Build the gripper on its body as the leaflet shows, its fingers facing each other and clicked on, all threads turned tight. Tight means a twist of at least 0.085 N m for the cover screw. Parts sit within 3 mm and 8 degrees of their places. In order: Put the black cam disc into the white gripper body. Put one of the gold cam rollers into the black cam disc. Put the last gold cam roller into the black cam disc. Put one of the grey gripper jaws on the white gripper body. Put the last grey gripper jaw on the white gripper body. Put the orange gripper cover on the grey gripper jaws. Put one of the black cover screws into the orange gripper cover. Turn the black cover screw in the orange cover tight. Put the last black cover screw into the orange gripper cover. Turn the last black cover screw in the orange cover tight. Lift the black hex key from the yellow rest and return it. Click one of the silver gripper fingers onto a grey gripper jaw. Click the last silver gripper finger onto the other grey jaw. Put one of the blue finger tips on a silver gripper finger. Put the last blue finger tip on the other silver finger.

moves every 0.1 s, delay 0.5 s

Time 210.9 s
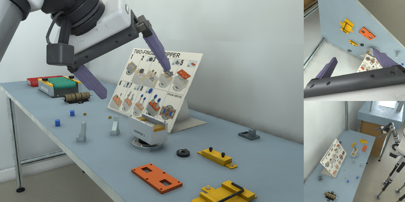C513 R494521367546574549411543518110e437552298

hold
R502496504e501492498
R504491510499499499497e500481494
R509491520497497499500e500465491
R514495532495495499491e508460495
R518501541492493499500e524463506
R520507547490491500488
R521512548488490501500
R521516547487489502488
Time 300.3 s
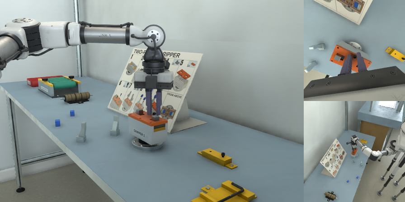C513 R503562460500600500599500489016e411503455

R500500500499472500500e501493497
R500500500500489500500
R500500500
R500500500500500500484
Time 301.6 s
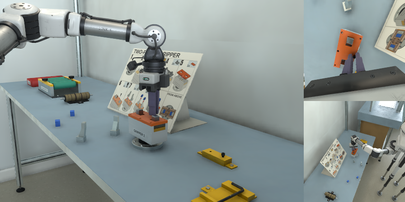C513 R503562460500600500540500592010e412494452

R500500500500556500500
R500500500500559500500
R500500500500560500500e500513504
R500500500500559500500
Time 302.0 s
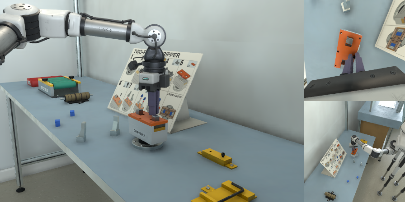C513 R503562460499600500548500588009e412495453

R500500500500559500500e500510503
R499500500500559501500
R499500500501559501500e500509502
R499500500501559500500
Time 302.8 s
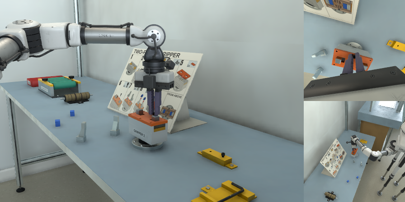C513 R503562460501600500591499459009e412505456

R498500501501559501500e501506501
R498500501501559500500
R499500501500559500500e500506501
R499500501500559501500
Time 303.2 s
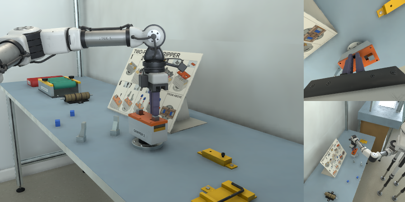C513 R503562460501600500521500402009e412509457

R499500501501559501500e501506501
R499500501501559500500
R499500501501559500500e500503500
R499500501500559500500
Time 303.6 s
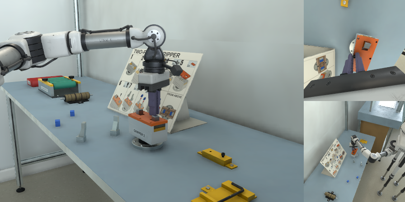C513 R503562460501600500441500419009e412513457

R499500501500559500500e500503500
R500500501500559500500
R500500501501558500500e501505501
R500500501500554500500
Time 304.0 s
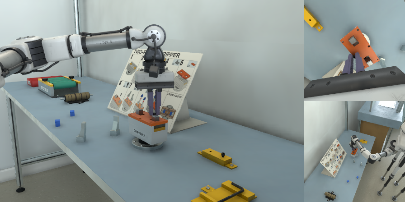C513 R503562460500600500401500490009e413516458

R500500501500547500510e500500500
R500500501500530500508
hold
hold
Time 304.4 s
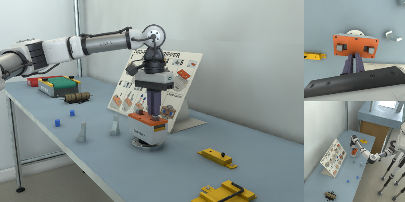C513 R503562460500600500426500567009e413518458

hold
hold
hold
hold
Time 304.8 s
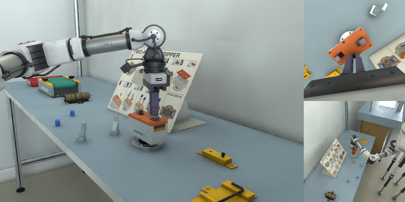C513 R503562460500600500477500597009e413519458

R500500500500482500500
R500500500500462500500
R500500500500448500500e499497500
R500500500500444500500e498492499
R500499500500442500500
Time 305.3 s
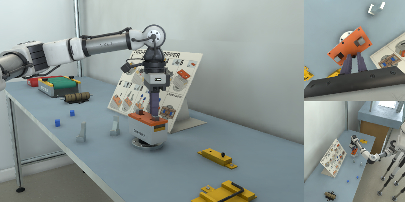C513 R503562460500600500482500598017e413519458

R500500500500441500500
R500499500500441500500e499495500
R500500500500441500500
R500500500500441500500e498491499
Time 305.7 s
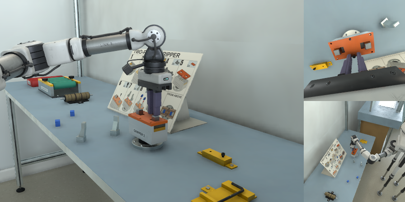C513 R503562460500600500434500575017e413519458

R500501500500441500500
R500499500500441500500e499492499
R500499499500441500500
R500500500500441500500e499492499
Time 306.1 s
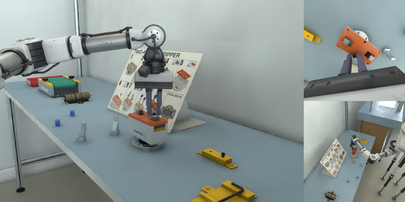C513 R503562460500600500400500501017e413517458

R500501500500441500500
R500500501500441500500e499490498
R500500500500441500500
R500499500500440500500e499490498
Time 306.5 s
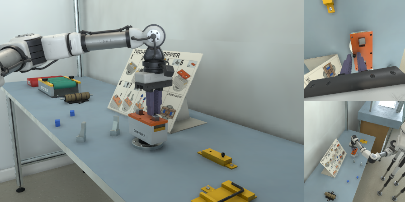C513 R503562460500600500432500427017e412514458

R500500500500441500500e499489498
R500500500500441500500
R500500500500441500500e499488497
R500500500500441499500
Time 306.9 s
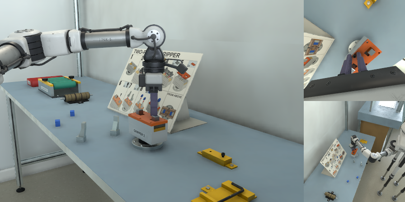C513 R503562460500600500508500400017e412511457

R500499500500441499500e499488497
R500500500499441500500
R500500500500441500500e501487496
R500500500500441500500
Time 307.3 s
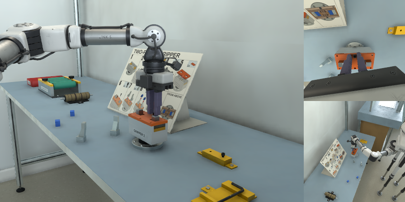C513 R503562460500600500580500440017e412507456

R500499500500441499500e500487496
R500499500500445499500
R500500500500453500500e501488496
R500500500500471500500
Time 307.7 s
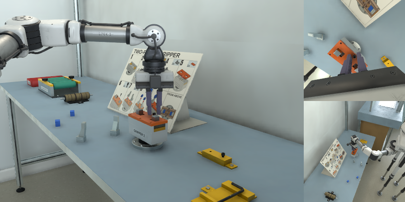C513 R503562460500600500598500519017e412502455

hold
R500500500500498500500
R500500500500500500483
hold
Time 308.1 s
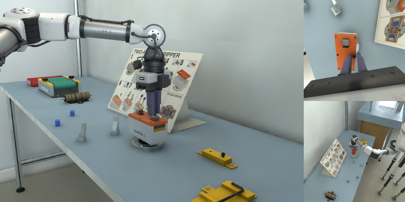C513 R503562460500600500555500583017e412497454

R500501500
hold
hold
hold
R500501501500503500500
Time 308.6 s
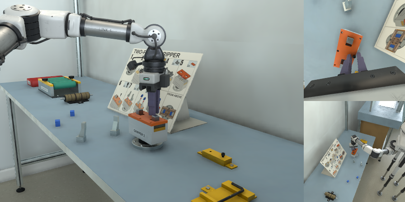C513 R503562460500600500540500592017e412495453

R500501501500519500500
R500501501500537500500e499508503
R500501501500550500500
R500501500500556500500e499512504
R500501500500558500500
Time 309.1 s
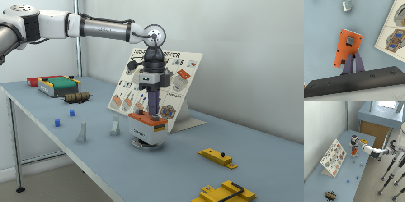C513 R503562460500600500540500592009e412495453

R500501500500559500500e500511503
R500501500500559500500
R499501500500559501500e500511503
R499501500500559501500
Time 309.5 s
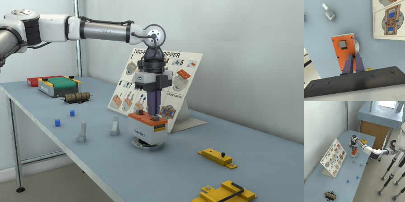C513 R503562460500600500581500558009e412498454

R499501500500559501500e500509502
R499501500500559500500
R499501500500559500500e500509502
R499501500501559501500
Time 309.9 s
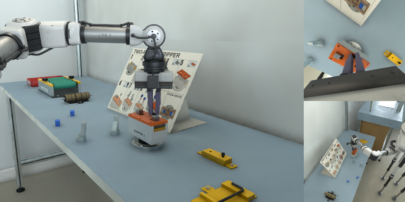C513 R503562460501600500599499489009e412503455

R498501500501559501500e501507501
R498501500500559501500
R498501501500559501500e500507501
R498501501500559501500
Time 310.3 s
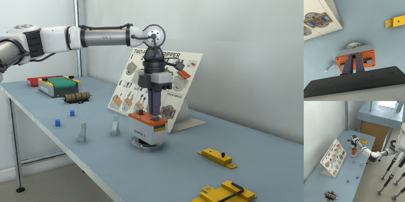C513 R503562460501600500550499413009e412508456

R498501501501559500500e500505501
R499501501501559500500
R499501501501559500500e500506501
R499501502500559501500
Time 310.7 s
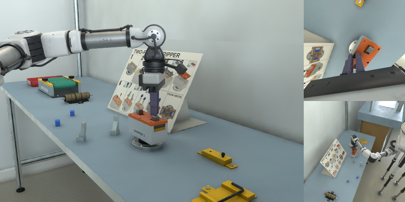C513 R503562460500600500469500405009e412511457

R499501502500559501500e501506501
R499501502501559500500
R499501502501559500500e499503500
R500501502500559500500
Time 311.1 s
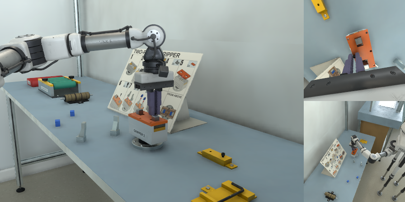C513 R503562460501600500409501459009e412514458

R500501501500558500500e500502500
R500501501500555500500
R500501501501548500510
R500501501501529500508
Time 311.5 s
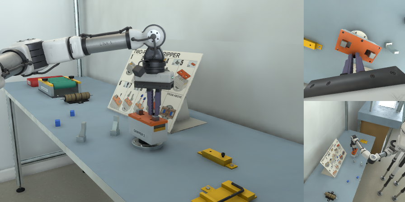C513 R503562460500600500405500531009e413517458

R500501501500511500500
hold
hold
hold
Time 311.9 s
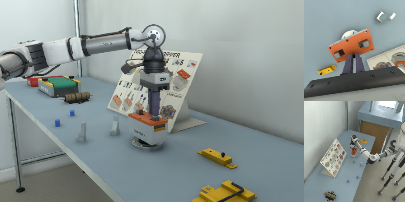C513 R503562460500600500465500594009e413519458

hold
hold
R500500500500482500500e499497500
R500500500500462500500
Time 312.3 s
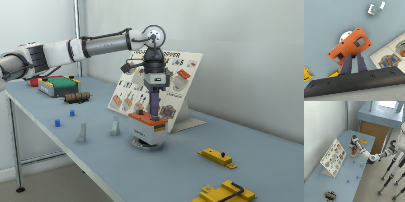C513 R503562460500600500482500598017e413520458

R500500500500448500500e499493499
R500500500500444500500
R500499500501442500500
R500499500500441500500e499495500
R500500500500441500500
R500500500500441500500e498491499
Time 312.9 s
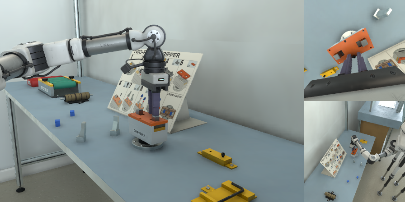C513 R503562460500600500458500591017e413519458

R500501500500441500500
R500500500500441500500
R500499500500441500500e499492499
R500500500500441500500
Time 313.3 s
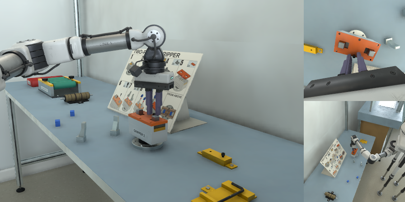C513 R503562460500600500405500532017e413517458

R500500500500441500500e499491499
R500500500500441500500
R500500500500441500500e499492499
R500500500500441500500
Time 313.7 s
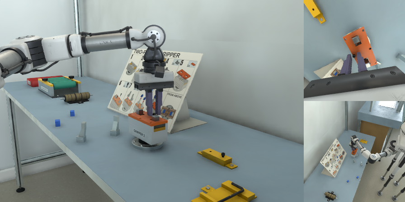C513 R503562460500600500413500451017e412515458

R500500500500440500500e500490498
R500500500500440500500
R500500500500441500500e499488497
R500500500500441500500
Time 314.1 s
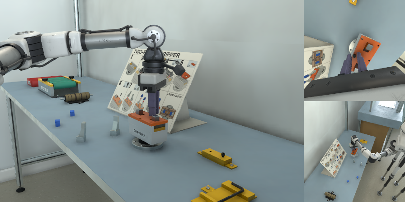C513 R503562460500600500477500403017e412512457

R500499501500441500500e500488497
R501499500500441499500
R500500500500441499500e500488497
R500500500500441500500
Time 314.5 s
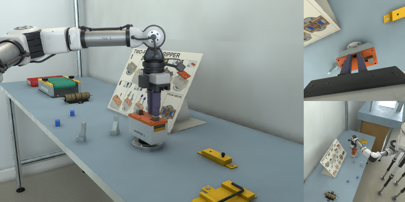C513 R503562460500600500558500418017e412508457

R500499500500441500500e501486496
R500500500500442500500
R500500500500446499500e500487496
R500500500500453499500
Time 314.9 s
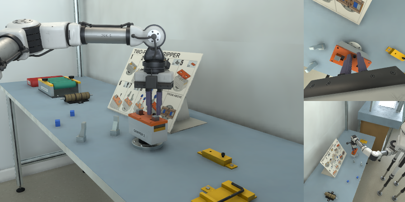C513 R503562460500600500599500488017e412504455

R500500500500470499500
R500500500
hold
R500500500500500500483
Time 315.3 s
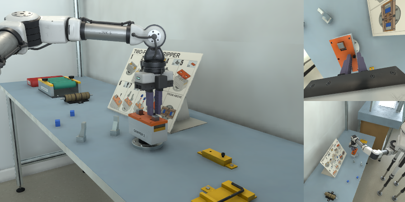C513 R503562460500600500576500565017e412499454

hold
hold
hold
hold
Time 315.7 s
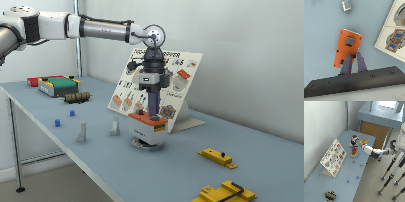C513 R503562460500600500540500592017e412496453

hold
R500500501500503500500
R500500501500519500500e501503501
R500501501500537500500
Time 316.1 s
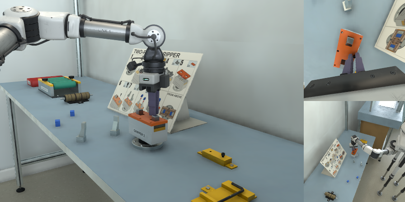C513 R503562460500600500540500592009e412496453

R500501501500550500500e500512504
R500501500500556500500
R500501500501559501500e500513504
R500501500501560501500e500511503
R500501500500559500500
